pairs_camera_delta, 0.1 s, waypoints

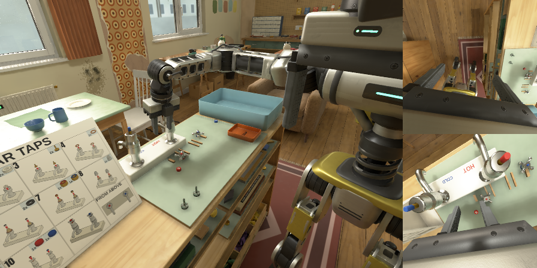R -139 -21 740, -10 78 62, 76 -35 55, 45. L 156 1 233, 3 87 50, -63 -37 68, 110. Base. Camera 513, -4 -87 -50

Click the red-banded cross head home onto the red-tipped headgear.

R: position x=+23 y=+14 z=+18 rotation rx=+1.2 ry=-1.6 rz=+0.5 | L: position x=+0 y=+0 z=+0 rotation rx=-0.1 ry=+0.0 rz=+0.0 | base forward=+0 left=+0 turn_left=+0.0
